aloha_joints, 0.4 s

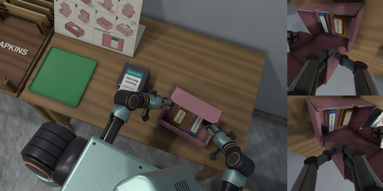R joints -18 -6 111 29 -57 -99, 455 -107 150, 59 45 -67, -12 87 48, 0, tips 0 -6 143, 12 8 147, -12 8 147. L joints -12 -5 107 33 -63 -104, 469 92 150, 51 -53 -67, 23 84 -49, 0, tips 0 7 143, 12 -6 147, -12 -7 147. Torso joints 865. Base. Camera 54 5 1279, 32 16 -93, 45 -89 0
[-0.218, -0.080, 1.859, 0.580, -1.100, -1.818, 0.00, 0.000, 0.007, 0.143, 0.012, -0.006, 0.147, -0.012, -0.007, 0.147, -0.316, -0.105, 1.937, 0.500, -1.003, -1.723, 0.00, 0.000, -0.006, 0.143, 0.012, 0.008, 0.147, -0.012, 0.008, 0.147, 0.865, 0.000, 0.000, 0.000]

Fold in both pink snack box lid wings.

[-0.380, -0.071, 1.709, 1.020, -0.644, -2.434, 0.00, 0.000, -0.017, 0.128, 0.012, 0.019, 0.132, -0.012, 0.018, 0.132, -0.463, -0.115, 1.756, 0.990, -0.519, -2.408, 0.00, 0.000, 0.020, 0.127, 0.012, -0.018, 0.132, -0.012, -0.019, 0.132, 0.865, 0.000, 0.000, 0.000]
